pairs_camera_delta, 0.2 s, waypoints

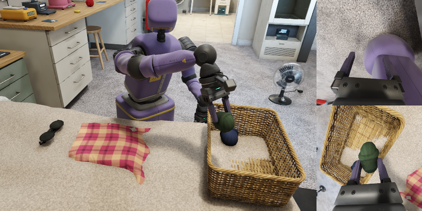R 184 28 707, 31 93 19, -89 35 -29, 37. L 226 127 1298, -2 86 51, -82 28 -50, 68. Camera 1148, 2 -86 -51

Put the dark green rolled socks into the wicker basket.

R: position x=+31 y=-5 z=+12 rotation rx=+2.3 ry=+8.5 rz=-1.1 grip=-9 | L: position x=+0 y=+0 z=+0
